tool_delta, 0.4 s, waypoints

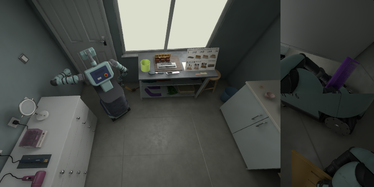R -365 1796 1414, 74 67 4, -59 67 -44, 0, tips 12 33 105, 16 45 105, 4 46 105. L -1058 1362 1155, 16 97 20, -25 -15 96, 0, tips 13 -31 104, 18 -41 105, 3 -42 105. Base. Camera 1996, -3 82 57, 100 4 0

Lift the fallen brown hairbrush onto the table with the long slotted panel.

R504493491507501502500t504520492i501488495m500494497 L500501500500501500500t502487495i499505498m500504498 B500500500
